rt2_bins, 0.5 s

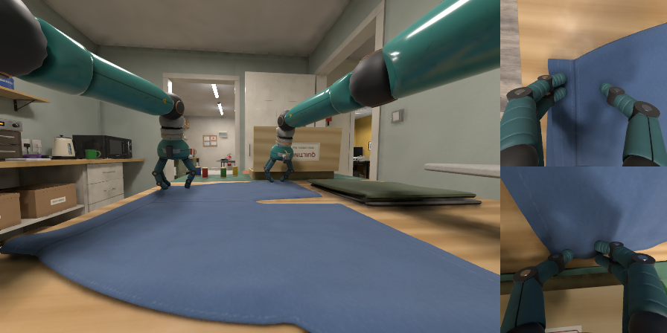R 792 -338 19, 39 -2 -92, 19 98 5, 29, tips 0 -23 144, 12 23 145, -12 24 146. L 750 37 22, 28 -2 -96, -19 -98 -4, 46, tips 0 32 145, 12 -32 146, -12 -32 146. Base. Camera 174 -27 109, 95 -30 -6, -30 -95 0

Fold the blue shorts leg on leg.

0 128 131 128 129 128 128 200 128 138 126 128 120 127 128 120 127 127 125 128 130 127 130 183 128 124 128 128 132 128 128 131 128 128 128 128
